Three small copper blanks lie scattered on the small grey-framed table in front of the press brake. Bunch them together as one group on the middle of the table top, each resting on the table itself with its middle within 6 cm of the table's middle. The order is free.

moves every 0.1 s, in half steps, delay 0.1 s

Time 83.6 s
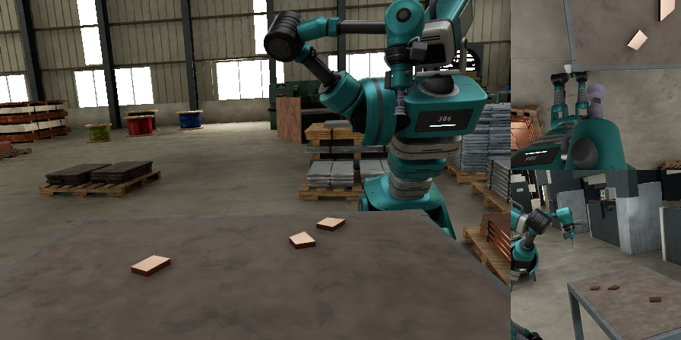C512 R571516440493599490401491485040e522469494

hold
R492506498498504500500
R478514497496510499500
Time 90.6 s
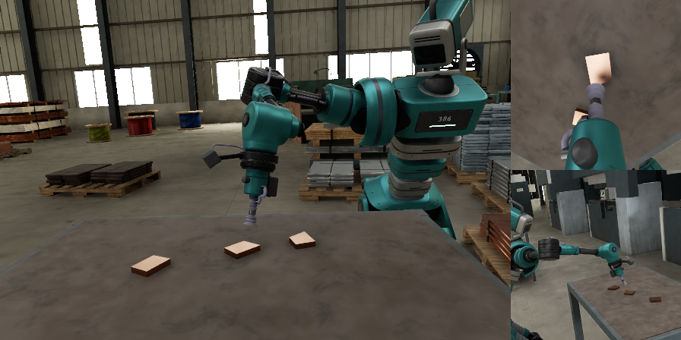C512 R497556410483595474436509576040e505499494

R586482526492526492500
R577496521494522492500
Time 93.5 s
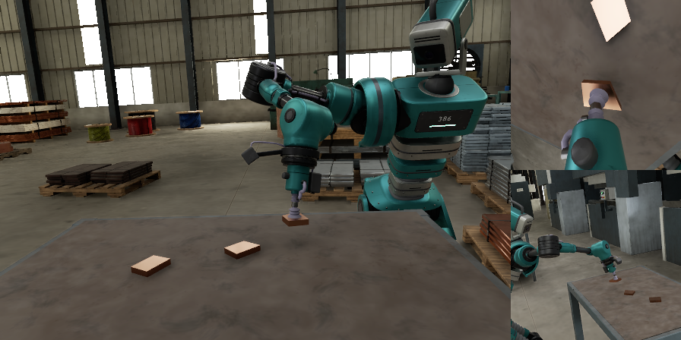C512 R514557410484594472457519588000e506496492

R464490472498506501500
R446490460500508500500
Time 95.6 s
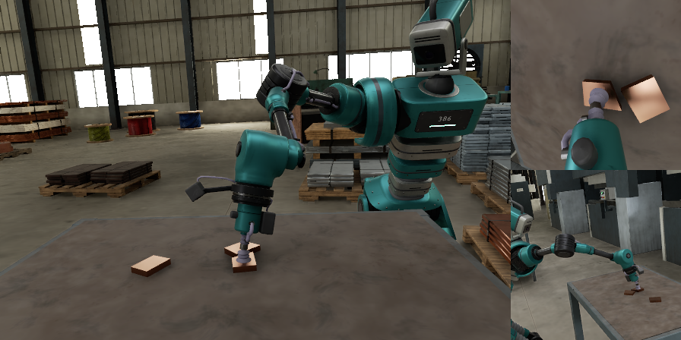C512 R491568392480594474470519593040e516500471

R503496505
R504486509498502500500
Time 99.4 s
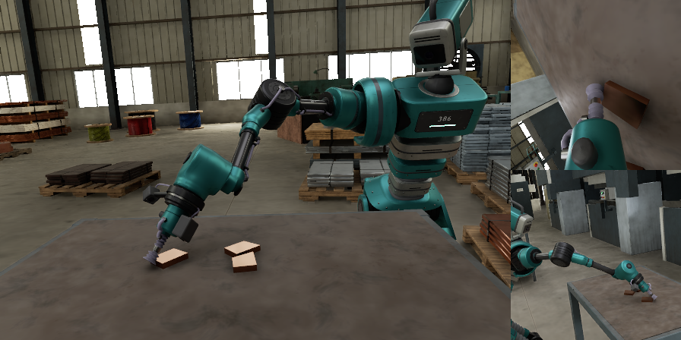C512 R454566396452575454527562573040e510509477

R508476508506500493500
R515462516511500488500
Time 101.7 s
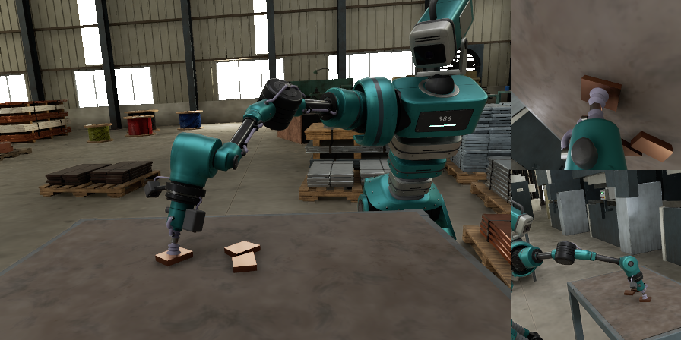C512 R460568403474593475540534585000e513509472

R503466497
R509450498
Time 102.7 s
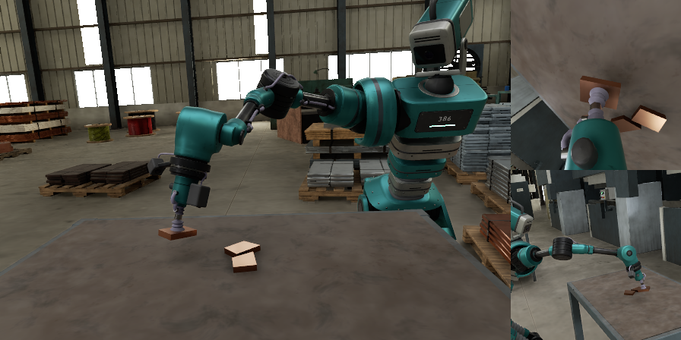C512 R463557402473593474540535585000e512503475

R537496484500492500500
R553502478500488500500
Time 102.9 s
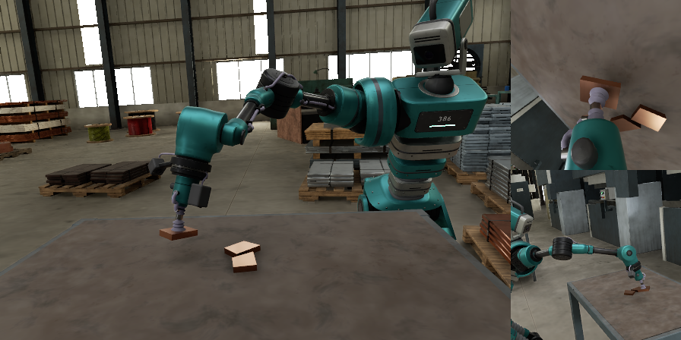C512 R464557401474593474539535586000e512502475

R560514476500484500500
R548528479500486500500
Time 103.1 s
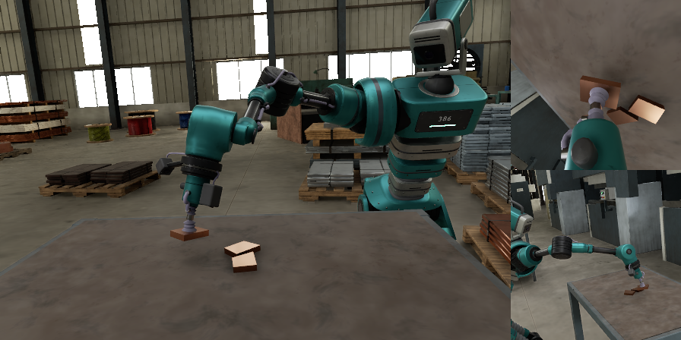C512 R470557399475593473535534587000e512501476

R530538487500488500500
R514538493
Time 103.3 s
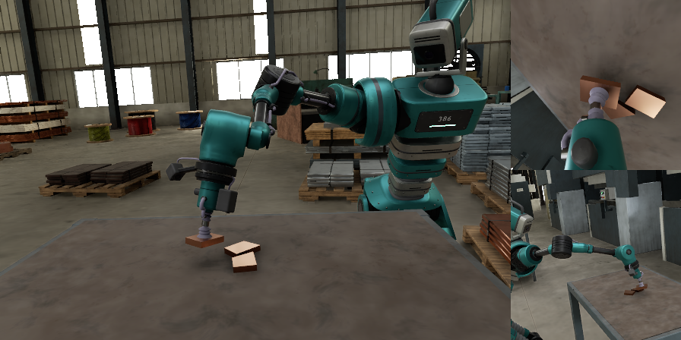C512 R476560396477593472530534589000e513501475

R505532497
R502522500
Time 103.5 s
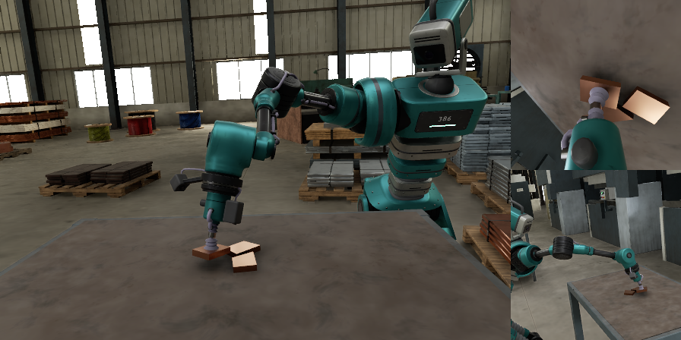C512 R478565396478593472527534590000e513502474

R500514500
R500510502500498500500
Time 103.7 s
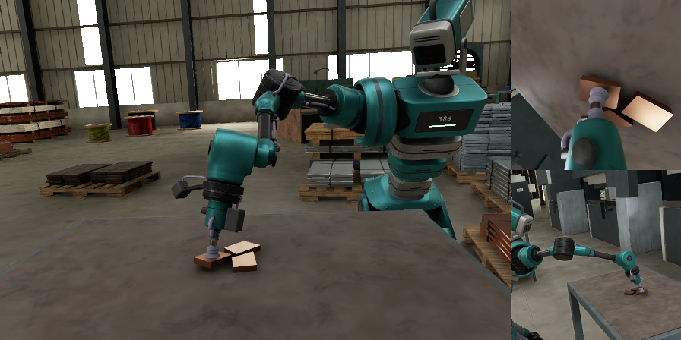C512 R478567395478593472527534590000e513503474

R498510500500498500530
R498510501
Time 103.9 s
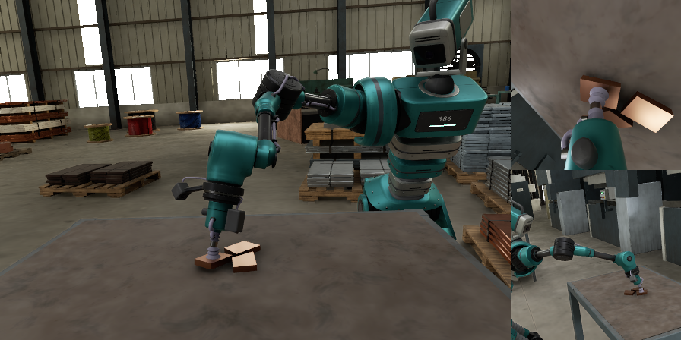C512 R478568395478593471527534590000e513503473

hold
hold
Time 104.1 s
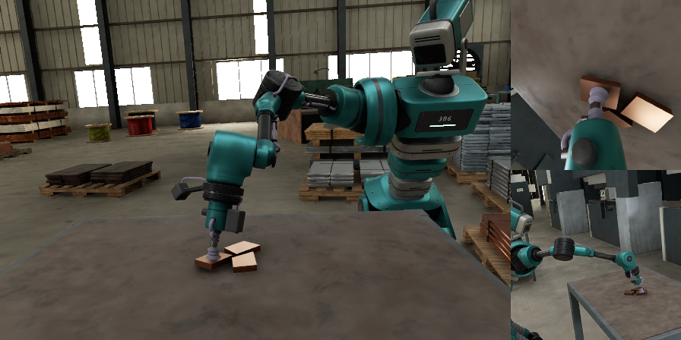C512 R478568396479594472527533590040e513504473

R498506500
hold
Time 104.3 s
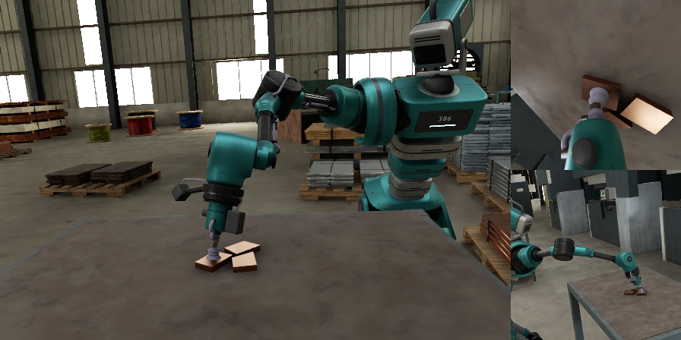C512 R478568396479593471527534590040e513504474

hold
hold
R499500504
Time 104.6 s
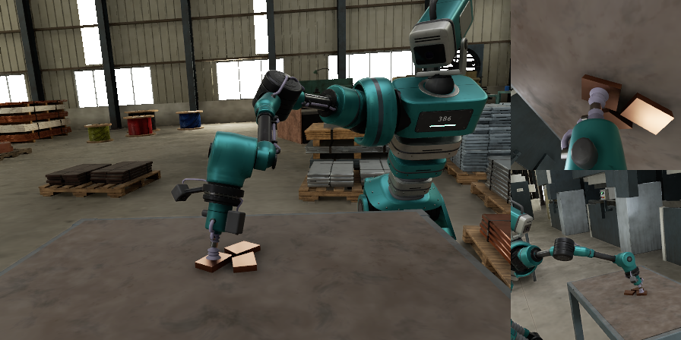C512 R478568395478593471526534590040e513504473

R502492507
R506482510
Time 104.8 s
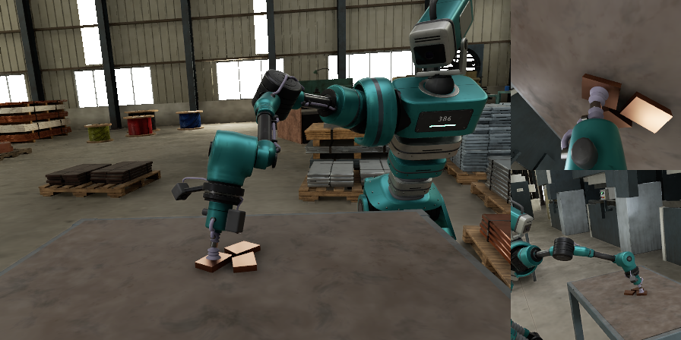C512 R478568396478593471526534590040e513503474

R509468515500502500500
R514452518
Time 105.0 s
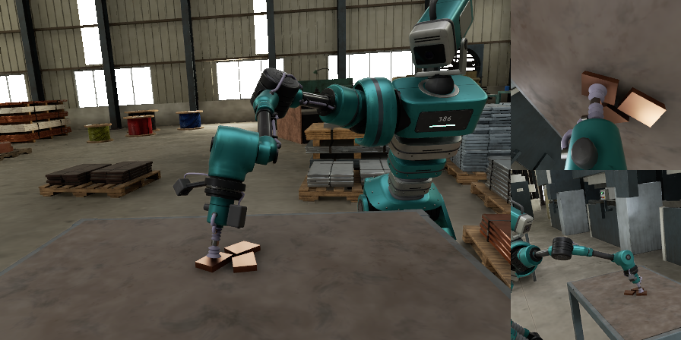C512 R479565397478593471527534590040e512502476

R517440523502502500500
R522434528502502499500
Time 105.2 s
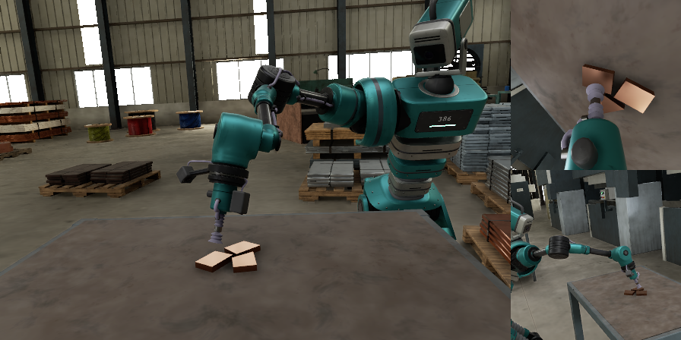C512 R481559399478593471527534590040e510500479

R527432533
R531440534500502500500
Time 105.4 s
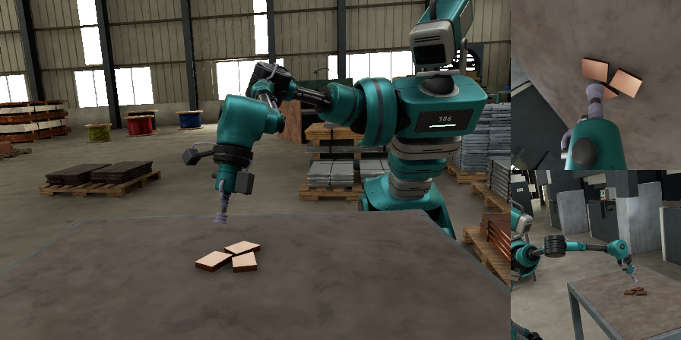C512 R483552403478594472528533590040e509497484

R529450534502504500500
R522464528502502499500
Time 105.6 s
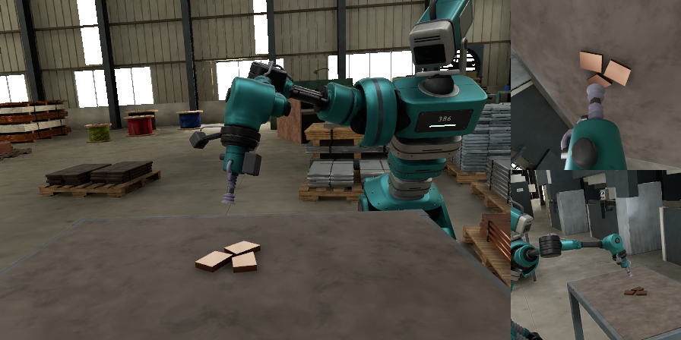C512 R487545407478593472529534590040e507496490

R516476518
R508488510
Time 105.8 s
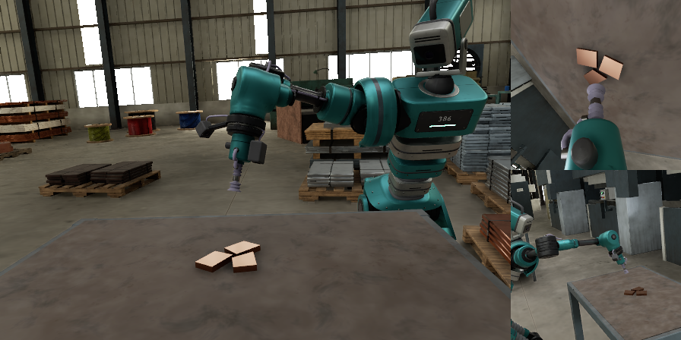C512 R489541409478594473529533590040e506496494

hold
hold
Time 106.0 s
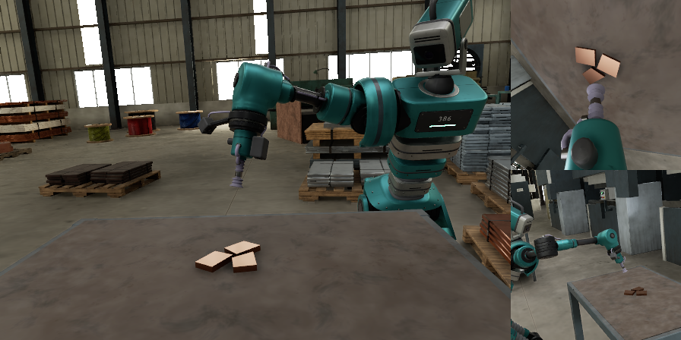C512 R490540410478594473529533590040e505496495

hold
hold
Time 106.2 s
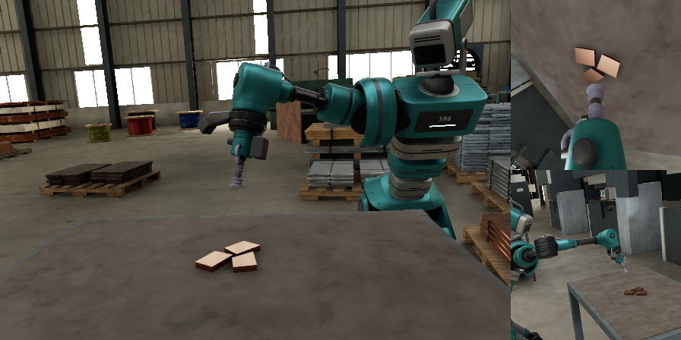C512 R490541410478594473529533590040e505496495

hold
hold
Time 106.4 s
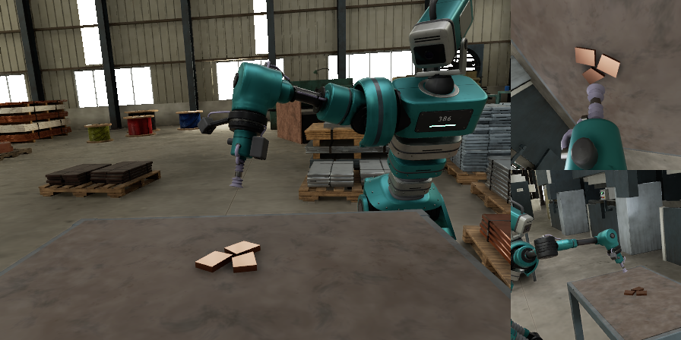C512 R490541410478594473529533590040e505496495

hold
hold
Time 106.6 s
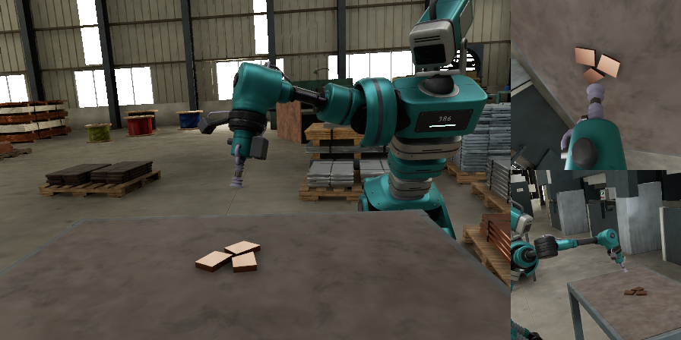C512 R490541410478594473529533590040e505496495

hold
hold
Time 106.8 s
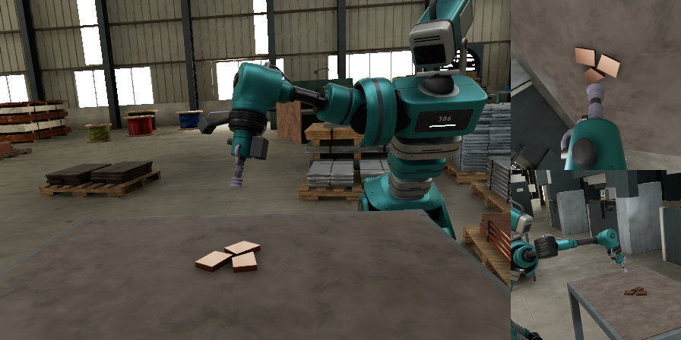C512 R490541410478594473529533590040e505496495

done
